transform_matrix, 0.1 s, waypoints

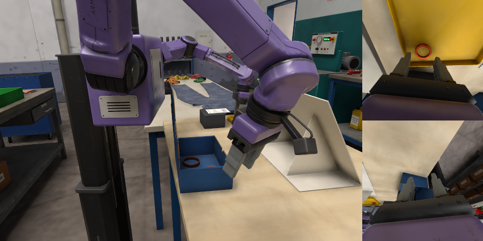R 342 -342 174, -25 28 -93, -74 -67 0, 44. L 482 438 50, -14 -2 -99, 10 -99 0, 59. Base. Camera 256 -769 413, -7 95 -31, 100 6 -4
right matrix: 0.620 -0.744 -0.251 0.342 -0.689 -0.669 0.281 -0.342 -0.377 -0.001 -0.926 0.174; gripper: 0.044
left matrix: 0.985 0.104 -0.140 0.482 0.103 -0.995 -0.015 0.438 -0.140 0.001 -0.990 0.050; gripper: 0.059
base: 0.000 0.000 0.000

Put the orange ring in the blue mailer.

right matrix: 0.627 -0.736 -0.253 0.343 -0.683 -0.676 0.275 -0.341 -0.374 0.000 -0.928 0.174
left matrix: 0.985 0.104 -0.139 0.483 0.103 -0.995 -0.015 0.438 -0.140 0.000 -0.990 0.049
